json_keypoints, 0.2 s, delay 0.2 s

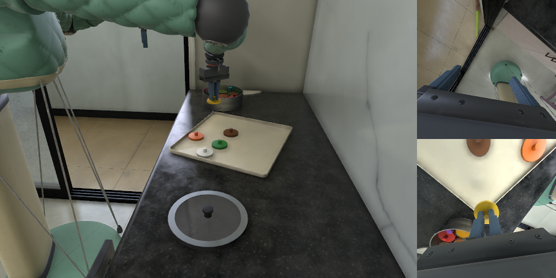R 689 19 99, 0 -1 -100, -96 -29 1, 11. L 457 452 241, 0 0 -100, 0 -100 0, 110. Base. Camera 393 -1066 515, 22 85 -47, 97 -24 0
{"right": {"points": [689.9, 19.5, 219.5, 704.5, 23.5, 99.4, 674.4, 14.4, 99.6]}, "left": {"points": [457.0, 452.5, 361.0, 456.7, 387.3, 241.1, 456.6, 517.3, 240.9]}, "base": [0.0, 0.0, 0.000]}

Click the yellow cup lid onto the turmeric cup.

{"right": {"points": [742.9, 97.4, 225.9, 756.2, 101.3, 106.0, 730.1, 93.3, 105.9]}, "left": {"points": [456.7, 452.1, 361.5, 456.3, 386.9, 241.6, 456.3, 516.9, 241.3]}}
